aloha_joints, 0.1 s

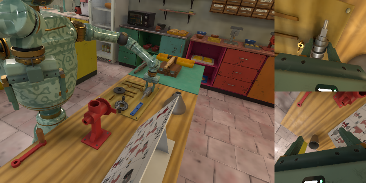R joints 136 58 -114 112 -104 114 -137, 410 -287 340, 0 0 -100, 50 87 0, 110. L joints 80 60 -100 67 114 -77 -61, 492 491 25, 0 0 -100, 100 1 0, 42. Torso joints 373. Base. Camera 799 -523 622, -32 80 -51, 90 43 10
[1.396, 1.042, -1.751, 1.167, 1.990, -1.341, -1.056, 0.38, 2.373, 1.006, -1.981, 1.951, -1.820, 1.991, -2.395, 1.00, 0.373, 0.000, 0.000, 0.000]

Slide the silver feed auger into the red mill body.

[1.418, 1.061, -1.748, 1.198, 1.992, -1.368, -1.033, 0.29, 2.375, 1.009, -1.981, 1.954, -1.821, 1.992, -2.395, 1.00, 0.373, 0.000, 0.000, 0.000]
